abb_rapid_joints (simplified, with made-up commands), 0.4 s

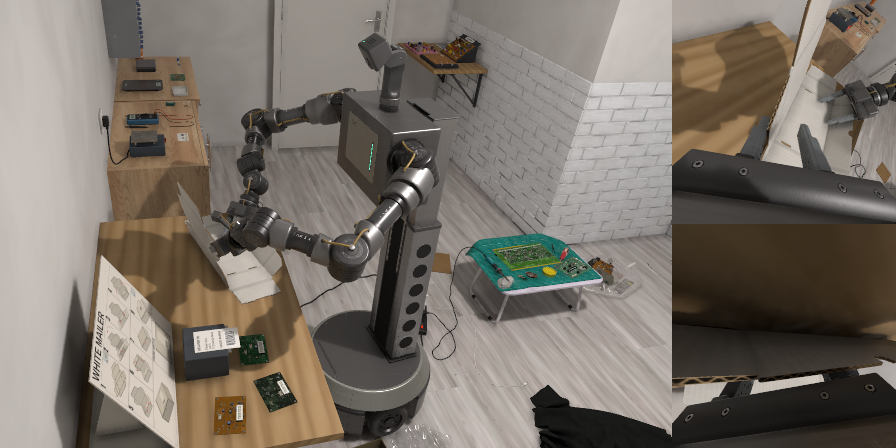R joints 62 42 -92 113 -26 -37 86, 526 -111 18, 50 49 -71, -70 72 0, 70. L joints 66 35 -60 86 -60 5 70, 626 109 155, 22 -75 -62, -90 -40 17, 40. Torso joints 744. Base. Camera 927 1504 1139, -37 -76 -53, -92 39 8
T_ROB_R: MoveAbsJ [61.7,41.6,-92.5,113.4,-25.8,-36.6,85.9], v10, fine, tool0;
T_ROB_R: g_MoveTo 69.8;
T_ROB_L: MoveAbsJ [66.0,34.6,-59.5,85.6,-59.8,5.4,70.3], v10, fine, tool0;
T_ROB_L: g_MoveTo 40.0;
Set_torso [744.0];
Set_base [0.0,0.0,0.0];

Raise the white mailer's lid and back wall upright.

T_ROB_R: MoveAbsJ [71.7,31.1,-93.9,105.4,-54.2,-29.3,107.9], v150, fine, tool0;
T_ROB_R: g_MoveTo 70.0;
T_ROB_L: MoveAbsJ [69.3,37.1,-58.6,83.5,-64.5,10.6,71.3], v150, fine, tool0;
Set_torso [743.2];
